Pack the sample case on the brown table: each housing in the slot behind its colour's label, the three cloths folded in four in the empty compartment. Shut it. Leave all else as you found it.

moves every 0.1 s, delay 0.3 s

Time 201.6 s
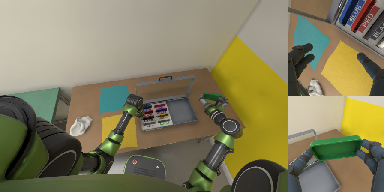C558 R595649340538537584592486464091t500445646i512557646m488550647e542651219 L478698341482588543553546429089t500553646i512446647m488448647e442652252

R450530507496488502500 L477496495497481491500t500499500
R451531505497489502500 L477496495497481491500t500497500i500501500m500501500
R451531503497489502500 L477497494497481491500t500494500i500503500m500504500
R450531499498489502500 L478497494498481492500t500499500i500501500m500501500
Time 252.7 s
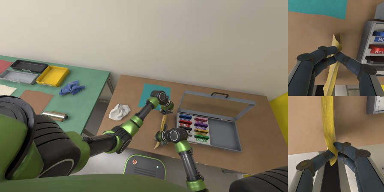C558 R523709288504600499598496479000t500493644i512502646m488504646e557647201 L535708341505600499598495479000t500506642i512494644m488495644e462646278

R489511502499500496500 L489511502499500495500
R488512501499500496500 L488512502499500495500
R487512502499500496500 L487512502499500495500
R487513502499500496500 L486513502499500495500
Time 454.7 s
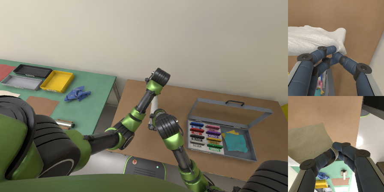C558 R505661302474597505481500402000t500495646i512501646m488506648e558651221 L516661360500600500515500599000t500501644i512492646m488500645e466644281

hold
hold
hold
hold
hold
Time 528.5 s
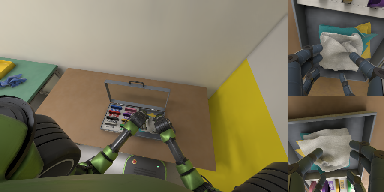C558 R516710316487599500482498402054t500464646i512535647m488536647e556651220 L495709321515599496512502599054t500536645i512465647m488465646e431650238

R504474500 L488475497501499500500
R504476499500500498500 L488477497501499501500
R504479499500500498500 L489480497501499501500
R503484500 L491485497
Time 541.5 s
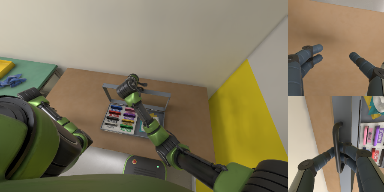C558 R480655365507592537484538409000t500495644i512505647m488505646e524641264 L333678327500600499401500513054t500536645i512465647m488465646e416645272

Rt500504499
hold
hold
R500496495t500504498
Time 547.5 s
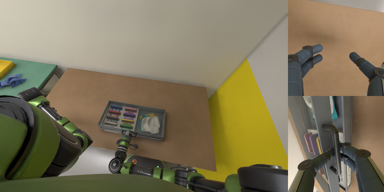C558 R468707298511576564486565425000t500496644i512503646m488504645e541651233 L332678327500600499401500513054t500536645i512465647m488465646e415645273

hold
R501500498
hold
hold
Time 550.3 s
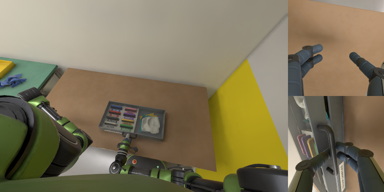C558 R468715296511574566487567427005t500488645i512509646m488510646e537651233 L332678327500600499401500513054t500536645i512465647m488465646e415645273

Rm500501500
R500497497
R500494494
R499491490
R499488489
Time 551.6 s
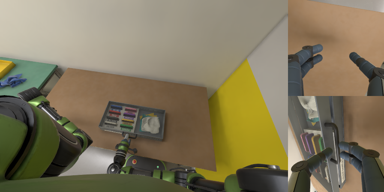C558 R467705292511580559486560422012t500485645i512514646m488514646e542651233 L332678327500600499401500513054t500536645i512465647m488465646e415645274

R502492508486500503500t500504500i500495500m500495500
R503495512487500502500t500504500i500495500m500495500
R504497514488500502500t500504500m500495500
R504498515489500502500t500503499i500497499m500497499
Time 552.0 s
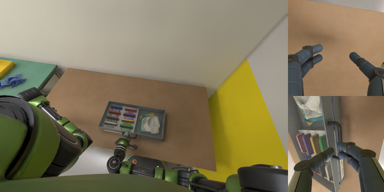C558 R467701293508589546484546413002t500489645i512508647m488510647e543651233 L332678327500600499401500513054t500536645i512465647m488465646e415645274

R504499516490500502500t500512494i500489495m500490495
R504499516490500502500t500521487i500482490m500483490
R504499515489500502500t500523486i500481489m500481490
R504499514489500502500t500515492i500487493m500488494
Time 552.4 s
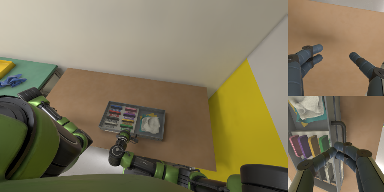C558 R468700298506594533483534407000t500493645i512505647m488505647e543651234 L332678327500600499401500513054t500536645i512465647m488465646e415645273

R504503512t500507497i500493497m500494498
R504507509t500501500i500498500m500499500
R503509505499500500500t500497501i500501501m500502501
R502507503i500501500
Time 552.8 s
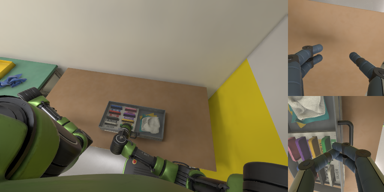C558 R469700303504598520483520404000t500498642i512501645m488501644e541651236 L332678327500600499401500513054t500536645i512465647m488465646e415645273

R501505500t500498500m500501500
hold
hold
hold
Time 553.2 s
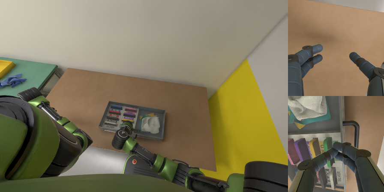C558 R469703306504599517483517403000t500495644i512503646m488503646e540651237 L332678327500600499401500513054t500536645i512465647m488465646e415645273

hold
hold
R501500499
R501500500
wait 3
R500501499m500499500
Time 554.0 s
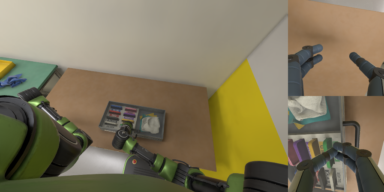C558 R469704306504599517483517403000t500495643i512503646m488503645e540651237 L332678327500600499401500513054t500536645i512465647m488465646e415645273

R500505499t500500501
R501509498
R501512498
R501513499i500500501
R501509500
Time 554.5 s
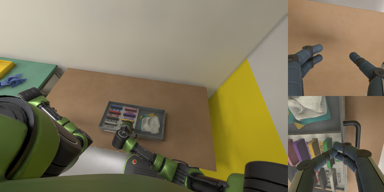C558 R469705306504599517483517403000t500494643i512503645m488503645e540651237 L332678327500600499401500513054t500536645i512465647m488465646e415645273

Rt500505497i500497499m500498499
R502506500t500515492i500489495m500490495
R502507500t500524485i500482490m500483490
Rt500524485i500482490m500483490
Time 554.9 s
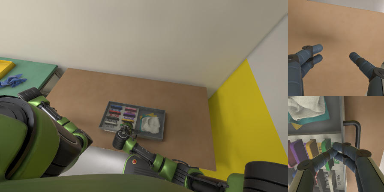C558 R469707306503598517483518403000t500494644i512502645m488502645e539651238 L332678328500600500401500513054t500536645i512465647m488465646e415645274

R502507498t500522486
R502507498t500521487m500484491
R502508497
hold
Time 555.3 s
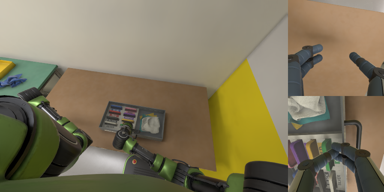C558 R469707307503598517483518403000t500498642i512499644m488500643e539651238 L332678327500600499401500513054t500536645i512465647m488465646e415645274

hold
hold
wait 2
R501497498
R501493497
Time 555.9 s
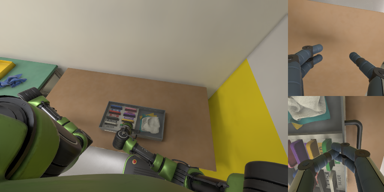C558 R469707307503598518483518403000t500498641i512499644m488500643e539651238 L332678327500600500401500513054t500536645i512465647m488465646e415645274

R501481495
R502471493t500519488i500485491m500485492
R507466488t500505496i500499498m500499498
R513468483t500476505i500523504m500526504
R519473478501500500500t500461505i500546503m500542503
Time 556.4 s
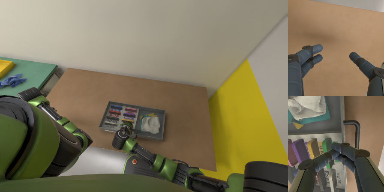C558 R469704305504598517483517403000t500499641i512499644m488500644e540651237 L332678327500600499401500513054t500536645i512465647m488465646e415645273

R523477477t500457504m500538503
R527483477t500470500i500530499m500529499
R529486478500501500500m500515499
R531489478500502500500i500506499
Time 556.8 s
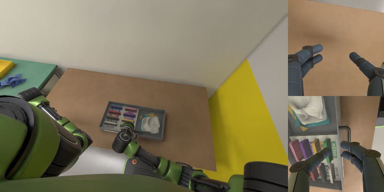C558 R475692299503598518483518403051t500466647i512534648m488533648e547652233 L332678327500600499401500513054t500536645i512465647m488465646e415645273

R532491479500503500500
R533493480500504499500
R534494481500504499500
R535494482500504499500
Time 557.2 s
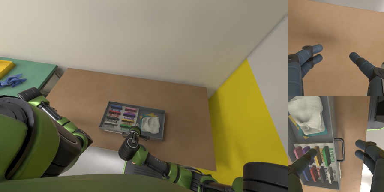C558 R484688292503598518481518403079t500451646i512547647m488547647e554652230 L332678327500600499401500513054t500536645i512465647m488465646e415645273

R535495482501504500500
R535495483501504500500
R536496483
R536496484500503500500
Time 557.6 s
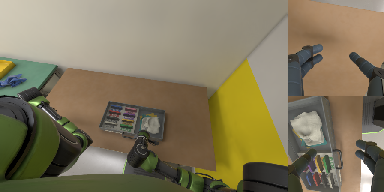C558 R496686286505598518477519404080t500451646i512548647m488548647e565651225 L332678327500600499401500513054t500536645i512465647m488465646e415645274

R536497484500503500500
R536497485500503499500
R536498485500503499500
R537498486500503500500
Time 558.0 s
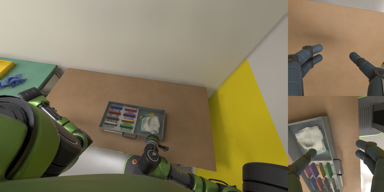C558 R508684281505598519473519406080t500451646i512548647m488548647e577648220 L332678327500600499401500513054t500536645i512465647m488465646e415645274

R538498486500503500500
R538498486
R537499487501502500500
R535499488501502500500
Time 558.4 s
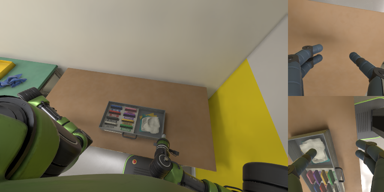C558 R522683275506598518469519407080t500451646i512548647m488548647e592641212 L332678327500600499401500513054t500536645i512465647m488465646e415645274

R532500489500503499500
R525499491
R519500493
R511500496
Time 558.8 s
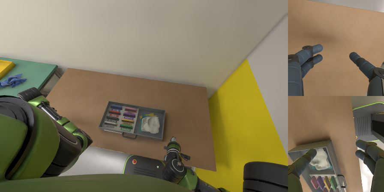C558 R535683271507598519467520408080t500451646i512548647m488548647e602633205 L332678327500600499401500513054t500536645i512465647m488465646e415645274

hold
hold
hold
hold
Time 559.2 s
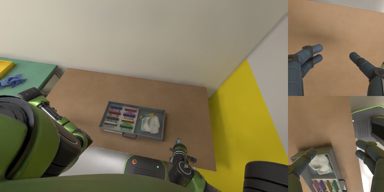C558 R539683270507598518466520408080t500451646i512548647m488548647e604629201 L332678328500600500401500513054t500536645i512465647m488465646e415645274

hold
R501500500
hold
hold
R500500499
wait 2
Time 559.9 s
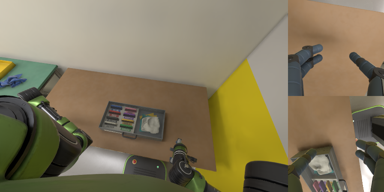C558 R540683270507598518466520408080t500451646i512548647m488548647e604629200 L332678327500600499401500513054t500536645i512465647m488465646e415645274

hold
hold
hold
hold
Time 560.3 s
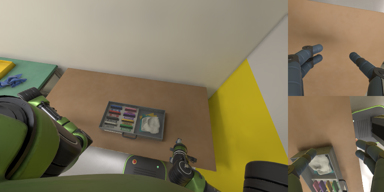C558 R540683270507598518466520408080t500451646i512548647m488548647e604629200 L332678327500600499401500513054t500536645i512465647m488465646e415645274

hold
hold
hold
hold
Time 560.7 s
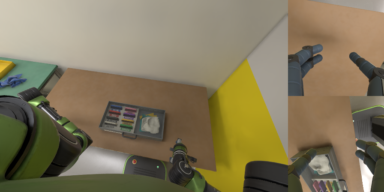C558 R540683270507598518466520408080t500451646i512548647m488548647e604629200 L332678327500600499401500513054t500536645i512465647m488465646e415645274

hold
hold
hold
hold
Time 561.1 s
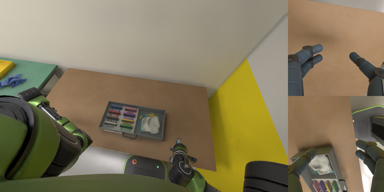C558 R540683270507598518466520408080t500451646i512548647m488548647e604629200 L332678327500600499401500513054t500536645i512465647m488465646e415645274

done
